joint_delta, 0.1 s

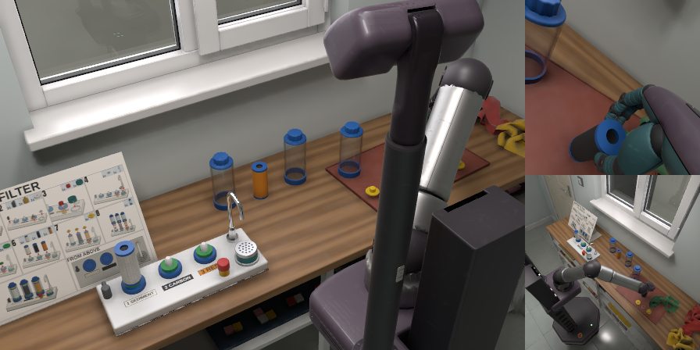R joints 61 50 12 72 32 41 -75, 509 -445 925, 1 0 -100, 100 -1 1, 39, tips 15 19 124, 24 73 125, 7 73 125, -10 41 57, -21 40 52. Torso joints 666. Base. Camera -507 595 1868, 70 -37 -61, -49 -87 -4

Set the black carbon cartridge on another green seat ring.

R477442489513489528548485t501511498i499494499m499494499r500500500l500501499 B500500500
